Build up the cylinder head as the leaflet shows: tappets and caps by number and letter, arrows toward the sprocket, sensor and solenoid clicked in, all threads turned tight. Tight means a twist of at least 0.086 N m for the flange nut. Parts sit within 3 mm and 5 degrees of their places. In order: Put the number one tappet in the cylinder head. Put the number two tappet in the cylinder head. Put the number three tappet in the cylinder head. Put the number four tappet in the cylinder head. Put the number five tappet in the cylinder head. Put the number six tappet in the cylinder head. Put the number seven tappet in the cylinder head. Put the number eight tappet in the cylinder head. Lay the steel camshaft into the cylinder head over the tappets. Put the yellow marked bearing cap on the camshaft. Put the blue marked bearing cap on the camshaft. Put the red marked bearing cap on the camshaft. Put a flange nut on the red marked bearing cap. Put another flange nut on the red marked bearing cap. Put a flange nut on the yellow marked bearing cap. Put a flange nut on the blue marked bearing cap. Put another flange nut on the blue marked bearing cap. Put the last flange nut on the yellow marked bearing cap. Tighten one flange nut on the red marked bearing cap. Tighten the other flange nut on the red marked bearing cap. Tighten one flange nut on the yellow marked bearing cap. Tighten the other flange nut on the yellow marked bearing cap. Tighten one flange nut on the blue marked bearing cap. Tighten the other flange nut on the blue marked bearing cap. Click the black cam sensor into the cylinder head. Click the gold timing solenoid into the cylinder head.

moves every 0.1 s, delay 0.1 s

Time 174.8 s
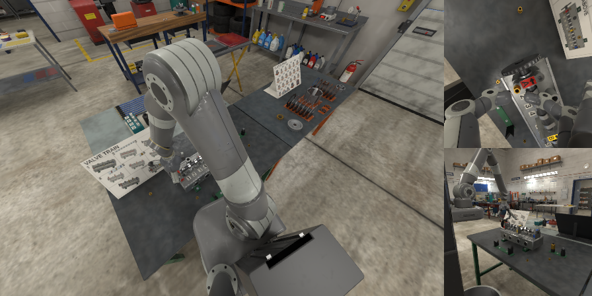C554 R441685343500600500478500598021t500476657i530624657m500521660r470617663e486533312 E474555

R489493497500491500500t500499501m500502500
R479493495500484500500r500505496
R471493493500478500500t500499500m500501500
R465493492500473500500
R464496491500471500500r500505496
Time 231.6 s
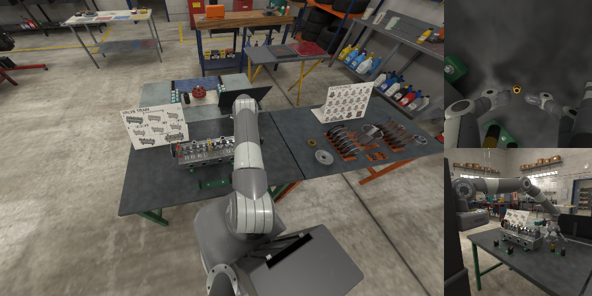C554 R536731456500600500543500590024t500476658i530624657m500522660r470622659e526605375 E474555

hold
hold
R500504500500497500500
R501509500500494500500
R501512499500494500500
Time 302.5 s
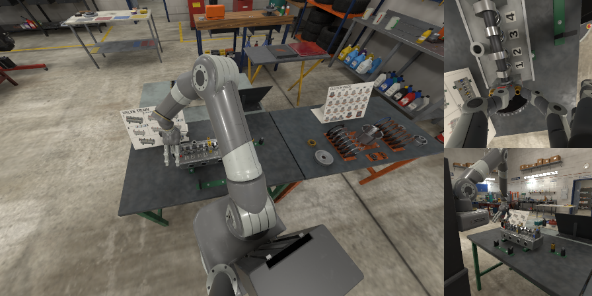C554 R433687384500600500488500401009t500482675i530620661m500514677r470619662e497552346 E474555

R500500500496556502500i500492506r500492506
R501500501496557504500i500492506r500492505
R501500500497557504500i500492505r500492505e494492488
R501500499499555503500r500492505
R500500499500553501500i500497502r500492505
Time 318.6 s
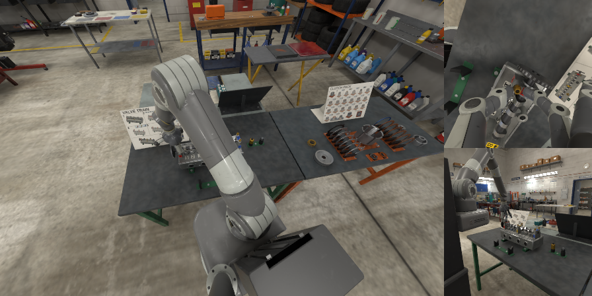C554 R433687384496600504430494572019t500478676i530623659m500520678r470624657e479546329 E474555

R501500500500448501500
R501501501500448500500
R500500500500448500500
R500500500500447499500
R500500500501445497500t500501500i500502498m500499500
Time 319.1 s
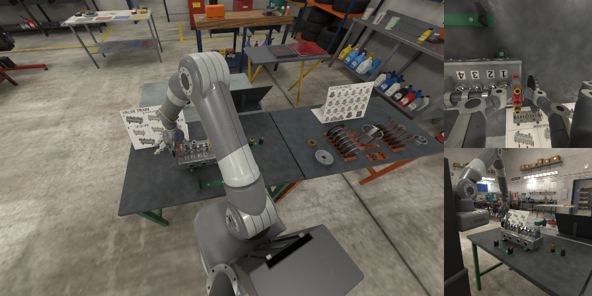C554 R433687384493600499403493477018t500478676i530623659m500520678r470624657e491547339 E474555

R499501500502444496500t500505500m500496500
R499501499503443496500
R499500500503444498500m500496500
R500501499502446499500t500499500m500496500
R500501499501459500500m500496500
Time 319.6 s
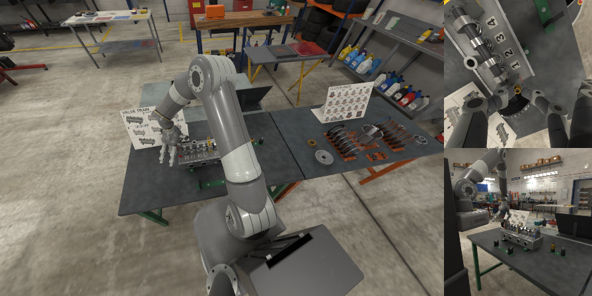C554 R433687384500600500476500403011t500481676i530622660m500516678r470624657e495551345 E474555

R500501500500481500500m500495500
R500501500500509500500t500502499m500499499
R500500500500537500500t500505499i500501499m500495498r500498502
R500500501499552500500t500508498i500497502m500491496r500493506
R500500501497557502500t500508497i500493506m500489495
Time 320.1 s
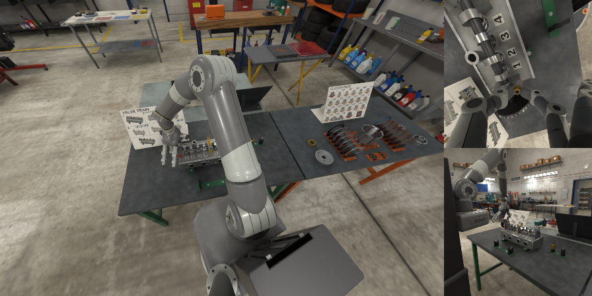C554 R433687384500600500467500406010t500481676i530621660m500514678r470624658e496552346 E474555

R501500501496557504500t500508497i500492506m500488495r500492506
R501500500497557504500i500494504r500492506
R501499500498556503500i500495503r500492506
R501499500499554502500i500493504r500492505
R500500499500552501500i500492505r500492505
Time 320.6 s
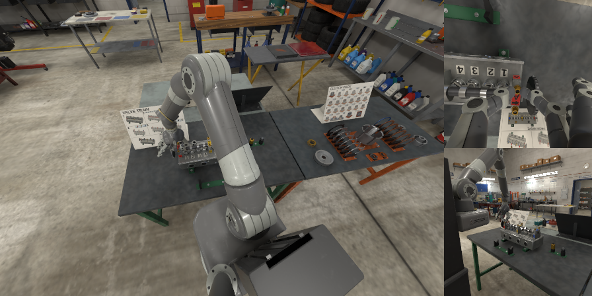C554 R433687384493600499401493487008t500482675i530610669m500513678r470611668e492548341 E474555

R500500499500552500500i500492505r500492505
R500500499500552499500i500493504r500492505
R500500500498554498500
R500499500496556497500
R500500501496557497500
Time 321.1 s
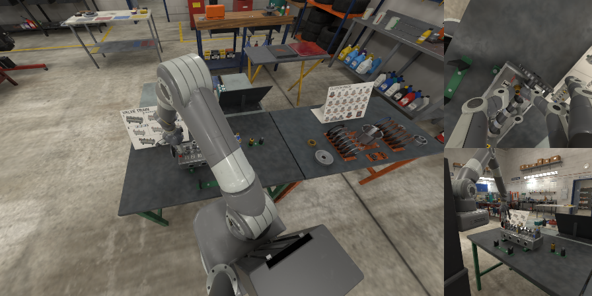C554 R433687384496600503438495578008t500483675i530600674m500514678r470600674e481546331 E474555

R500500500496557498500i500498501
R500500500498557500500
R501500500500557500500
R501500499500557500500e480504482
R500500499500557500500
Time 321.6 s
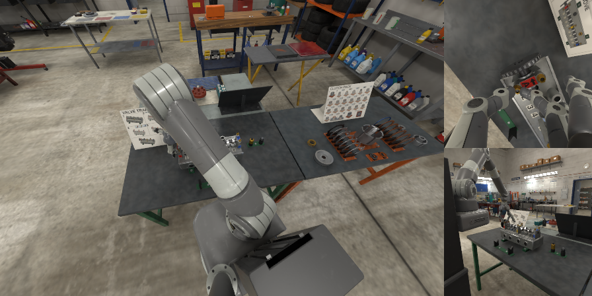C554 R433687384500600500543500590008t500483675i530598675m500513678r470600675e470549324 E474555

R500500499500557500500
R500500499500557500500
R500500499500557500500
R500500499500557499500
R500500499500557499500
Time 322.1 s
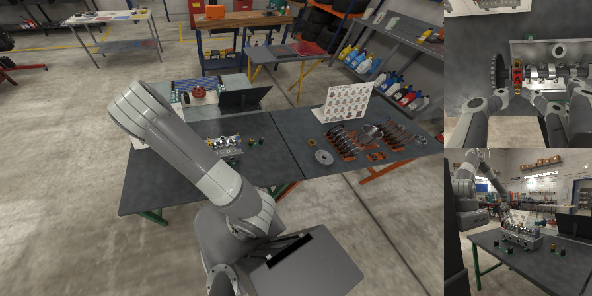C554 R433687384500600500600500501007t500483675i530598675m500513678r470600675e460552315 E474555

R500500499500552500500
R500500499500532500500
R500500500500511500500t500505498i500499500m500492497
R500500500500502500500t500501499i500499500m500498499
Rt500499500i500501500m500501500
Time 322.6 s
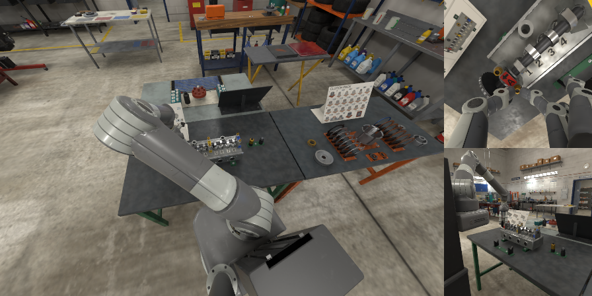C554 R433687384500600500581500442007t500483675i530597676m500513678r470600675e452557308 E474555

Rt500498500i500501500m500502500
Rt500497500m500503500
Rt500497500m500503500
hold
Ri500512493m500503500r500511493
Ri500515491r500514491
Ri500515490m500502500r500515490
Ri500513491r500514489
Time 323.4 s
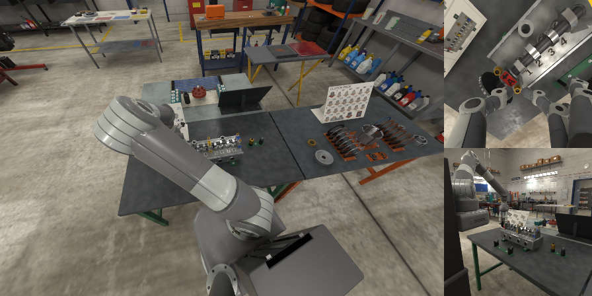C554 R433687384500600500581500442017t500479675i530607671m500519678r470607670e452557308 E474555

Rt500499500i500512491r500512491
Ri500510492r500509493
R500500500500495500500m500501500r500505496
R500499500500474500500
R501499501500455500500
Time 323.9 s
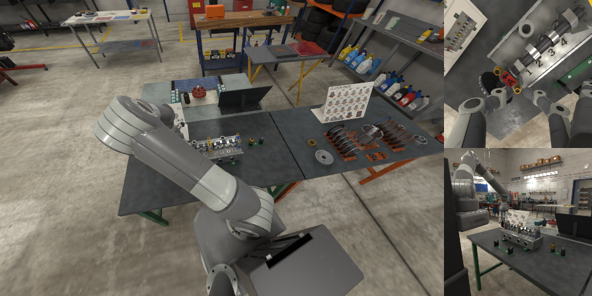C554 R433687384500600500583500444019t500478675i530623658m500520678r470624657e453557309 E474555

R501501501500450500500
R500502501500452500500
R499503500500453500500
R500503500500457500500
R501502500500474500500
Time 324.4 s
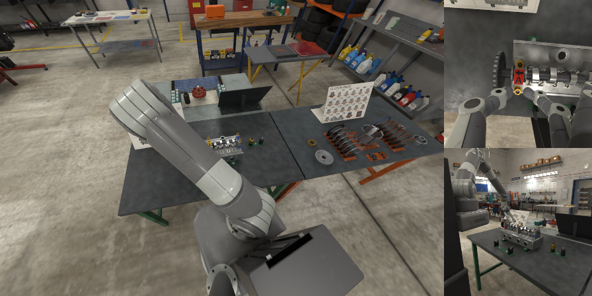C554 R433688384500600500595500531020t500478675i530624657m500521678r470624658e461552316 E474555

R500500500500490501500t500504500m500495500
hold
Rm500495500
Rt500504500m500495500
Rt500504501m500495500
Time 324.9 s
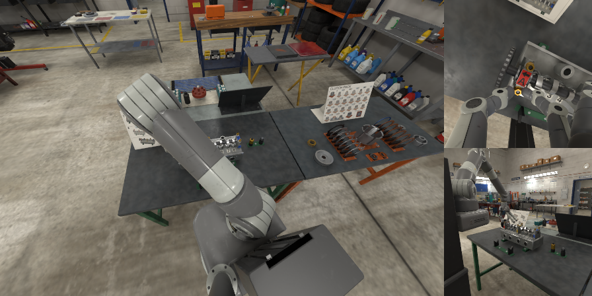C554 R433688384500600500584500554012t500481675i530624657m500516678r470624658e463551319 E474555

Rt500503499m500493497
Rt500511495i500497503m500481491r500497502
Rt500519490i500493506m500469483r500493506
R500500500500503500500t500521490i500491508m500467482r500491508
R500500500500515500500t500521490i500492506m500466481r500492506
R500500500500528500500i500492506r500494505
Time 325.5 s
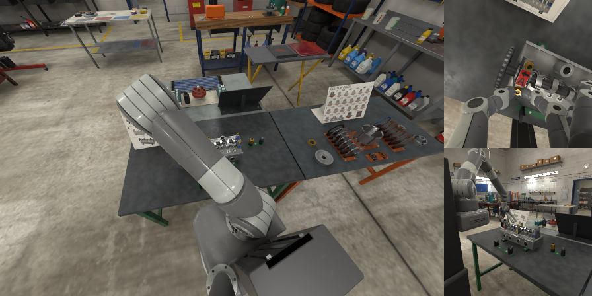C554 R433688384500600500587500549007t500483675i530618663m500513677r470615665e463551318 E474555

R500500500500533500500i500494505m500468483r500494504
R500500500500533500500r500495503
R500500500500533501500
R500500500500530501500t500521490i500498501r500502499
R500500500500519500500i500496502
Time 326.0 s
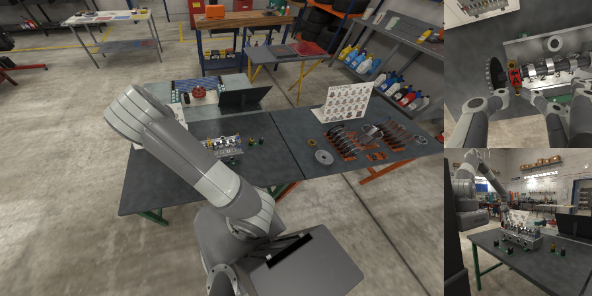C554 R433688384500600500599500489007t500483675i530609670m500513677r470602674e457554314 E474555

R500500500500508500500i500495503
R500500500500503500500i500495503
Ri500495503
hold
hold
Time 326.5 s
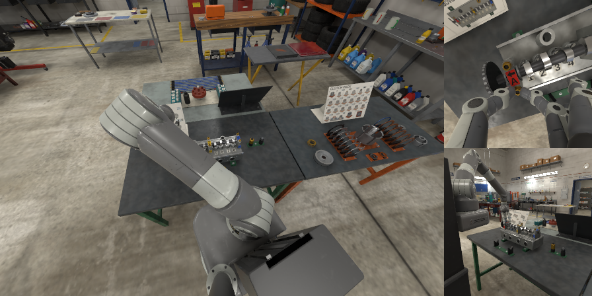C554 R433688384500600500597500477007t500483675i530602674m500513677r470607671e455555312 E474555

Rt500515493i500499500m500477489
Rt500504498i500501500m500493497r500501500
Rt500499500m500501500
Rt500498500m500502500
Rt500497500i500499500m500503500
Rt500496500i500501499m500503500r500499501
Rt500496500i500501499r500500501
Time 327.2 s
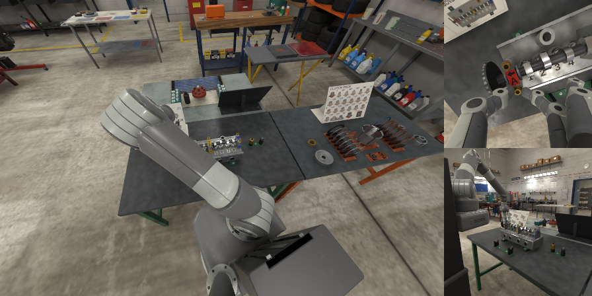C554 R433688384500600500597500477012t500481675i530601674m500516678r470607671e455555312 E474555

Rt500496500i500501499r500499501
Rt500496500
hold
Rt500496501
Rt500496501
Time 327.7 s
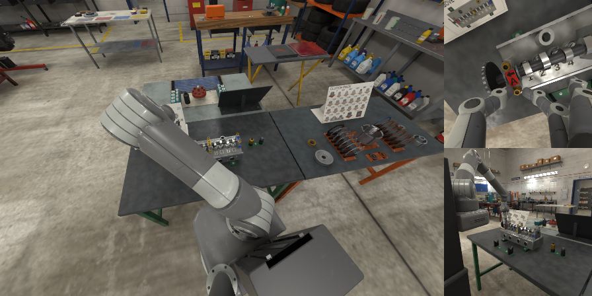C554 R433688384500600500597500476016t500479674i530602673m500519678r470606671e455555312 E474555

Rt500496501
hold
Rt500496501
R499499500t500495502
R499492500500499500500
R501486500500495500500m500499500
R505486500500487500500t500501500i500505497m500501500r500504497
R508490502500477500500t500503500i500514491r500511492
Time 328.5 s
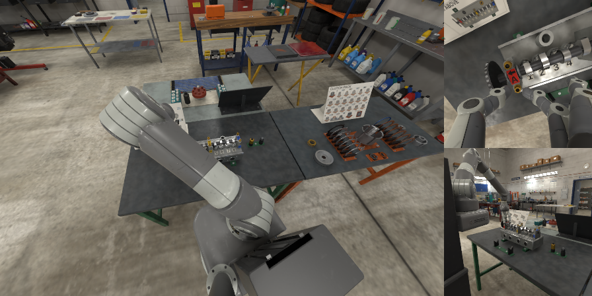C554 R433685384500600500598501480021t500475676i530602673m500519678r470606671e457553311 E474555

R513494503500466499500i500515490r500510493
R516495503500457499500i500514490m500501500r500508494
R518495503499450500500i500510491m500501500r500510492
R519495504499446500500i500507494r500507494
R519495504500446500500i500505496r500508493
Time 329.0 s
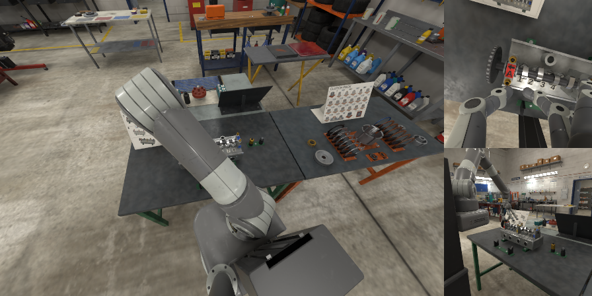C554 R441681386500600500588500548019t500478676i530619662m500520678r470617664e468546317 E474555

R519495503500446500500
R519495503500447500500i500501499
R519496504500448500500
R518496504500448500500
R518497503500448499500
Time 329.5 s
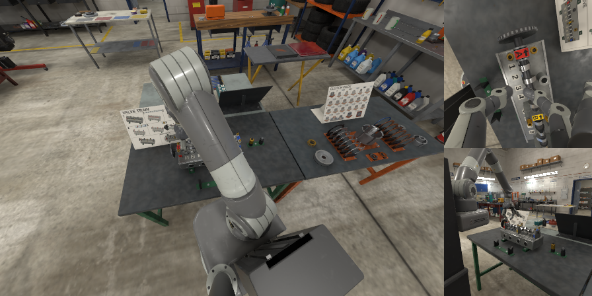C554 R451678388499600501502499600019t500478676i530624658m500520678r470624657e483540324 E474555

R518498504500448499500
R518500504499449500500
R519501504499449500500
R519502503500448500500
R519503503500448500500
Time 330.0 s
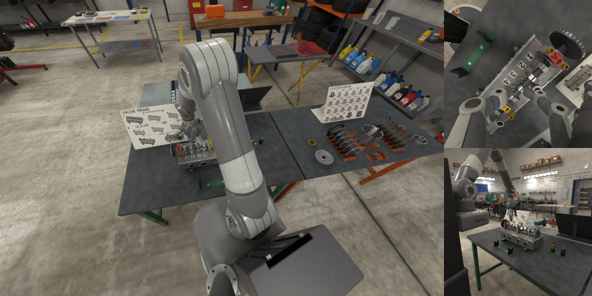C554 R461678390500600500417500555019t500478676i530624657m500520678r470625657e496538329 E474555

R518503504500448499500
R518504504500448500500
R519504504500448500500
R519504504500449500500
R518504503500449500500
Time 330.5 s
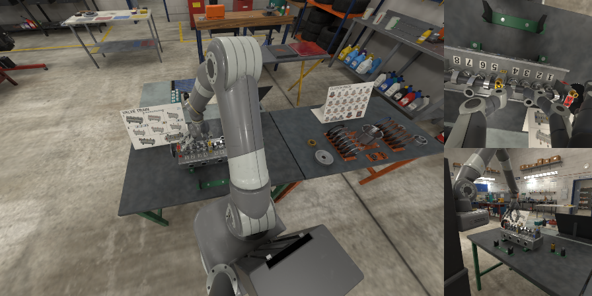C554 R471680392500600500409500458019t500478676i530624657m500520678r470625657e509538335 E474555

R517504503500452500500
R515503503500458500500
R512502502500466500500
R509502502500474500500
R506504501500482500500
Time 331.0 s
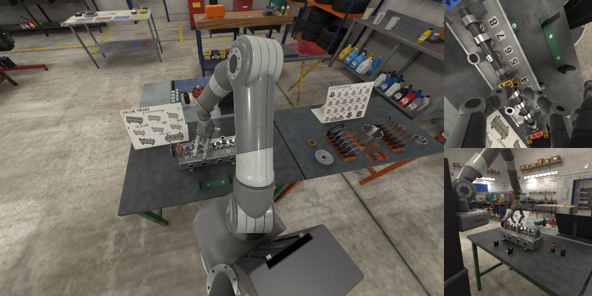C554 R480682393500600500473500404019t500478676i530624657m500520678r470625657e520540339 E474555

R503506501500490500500
R502506500
R500503500
R500501500500500500500
hold
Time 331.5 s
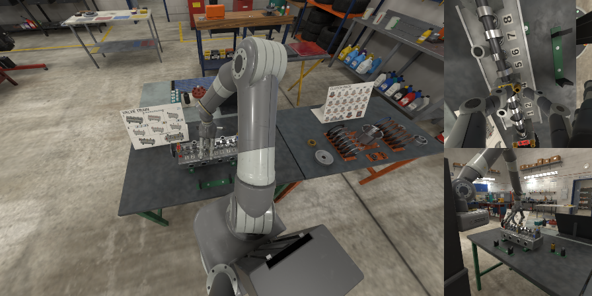C554 R482684393500600500491500400019t500478676i530624657m500520678r470625657e522541341 E474555

hold
hold
R500503500501502500500
R500505500501503500500
R500505500500503500500
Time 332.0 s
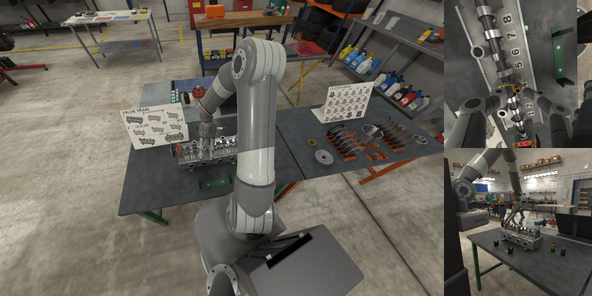C554 R482685394500600500489500401019t500478676i530624657m500520678r470625657e522542341 E474555

R500504500t500505500m500496500
R500502500500501500500m500495500
Rt500506500
R500500499t500506500m500495500
Rt500501500m500495500
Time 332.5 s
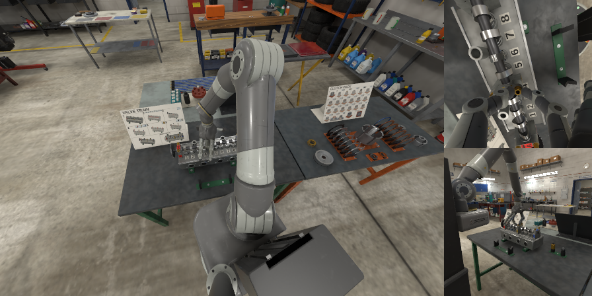C554 R482686394500600500487500401011t500482677i530624657m500516678r470625657e521542342 E474555

Rt500502499m500499499
Rt500505498i500498502m500495498r500498502
Rt500509497i500493506m500491496r500493506
Rt500510496m500489495
Ri500492506r500493506
R500500500500504500500i500492506m500490496r500492506
R500500500500524500500i500492506r500492506
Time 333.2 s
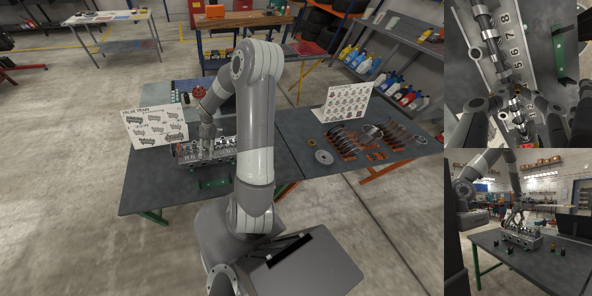C554 R482686394500600500487500401008t500483676i530618663m500514677r470618663e521542342 E474555

R499500499500545500500i500492505r500492506
R499500499500553500500t500508497i500492505r500492505
R499499500500555500500i500492505r500495503
R500499500500555500500i500492505r500498501
R499500500500555500500i500492505r500496502e479498493
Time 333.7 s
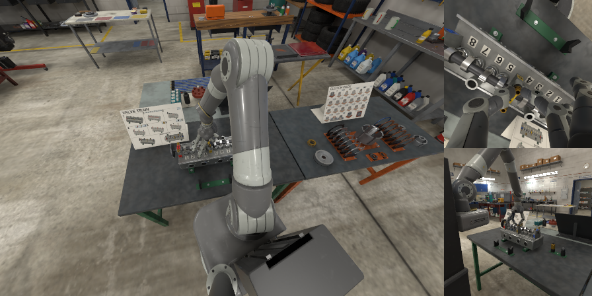C554 R482687394500600500420500440008t500483676i530606671m500514678r470606671e514541339 E474555

R499500500500555500500
R500499501500554500500
R500499501500554500500i500499500r500496502
R500500501500555500500
R500500501500555500500r500496502
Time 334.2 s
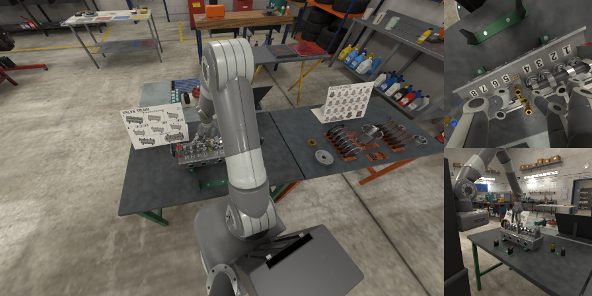C554 R482686394500600500408500540008t500483676i530598676m500514678r470602673e504540336 E474555

R500499501500554500500i500498500r500496502
R500499501500554500500
R501500500500554500500i500497501
R501500500500554500500
R501500500500555500500e477503491
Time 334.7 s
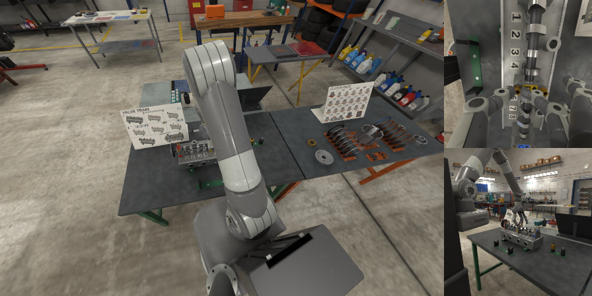C554 R482686394500600500491500600008t500483676i530595676m500514678r470597676e494541333 E474555

R501499500500555500500
R501499500500554500500
R501500500500554500500
R501500500500554499500
R501499499500554499500
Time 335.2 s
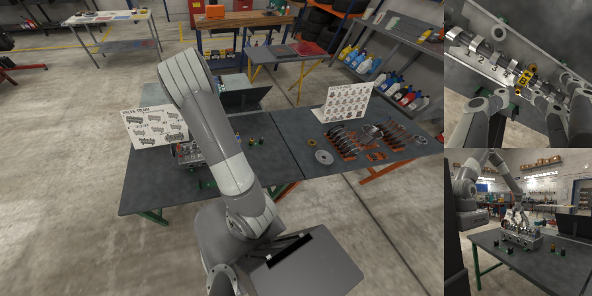C554 R482687394499600500583501556008t500483676i530594676m500514678r470597676e482544328 E474555

R501499499500555500500
R501500499500555500500
R501500499500554500500
R501500499500554499500
R500499499500551499500t500506497m500492497r500499500
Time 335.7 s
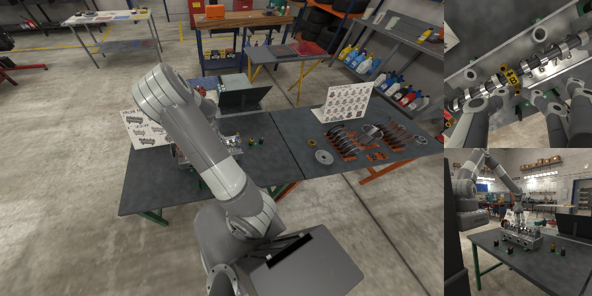C554 R482687394499600500589501455008t500483676i530594676m500514678r470597676e469549323 E474555

R500499499500532500500t500502499m500497499
R501500499500512500500t500499500m500501500r500501500
R501500499500503500500t500498500m500502500r500501500
Rt500497500m500504500
Rt500497500m500504500
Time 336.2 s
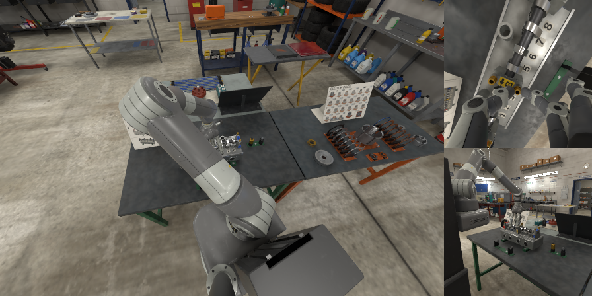C554 R482687394500600500555500417012t500481676i530594676m500516678r470598676e461554320 E474555

R500500500
R500500500500496500500
R500499500500476500500i500514493r500513492
R500499500500454500500i500517491r500520487
R501499501500445500500i500517490r500520487
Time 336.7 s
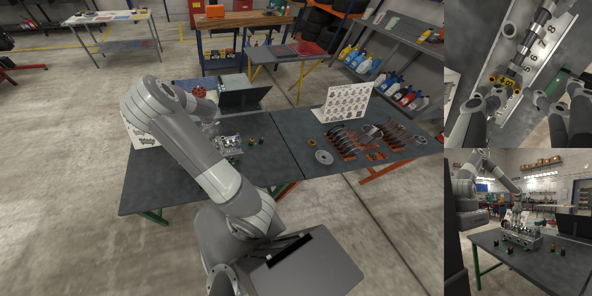C554 R482686394500600500568500426018t500478677i530597675m500519678r470599675e464552321 E474555

R501499501500444500500t500500499i500516489r500515489
R500499501500443500500i500514490m500501500r500509493
R500499500500443500500i500511492r500506495
R500499501500444500500
R500500500500444500500i500502498r500502498
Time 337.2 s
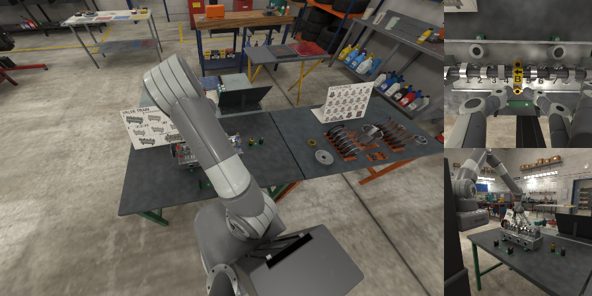C554 R482686394500600500596500526019t500478676i530623659m500520678r470622659e478545326 E474555

R500500500500444500500
R500500500500444500500i500502498
R500500500499445500500i500503497
R500500500499444500500
R499500500500444500500
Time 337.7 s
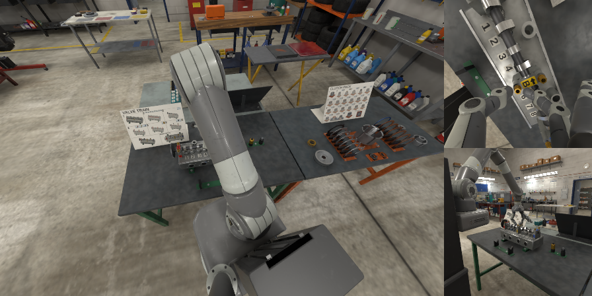C554 R482686394500600500521500598019t500478676i530622659m500520678r470624657e490541331 E474555

R500500500500445500500
R500500500500444500500i500504496
R500500500500444500500
R500500499500444500500
R500499499500445500500
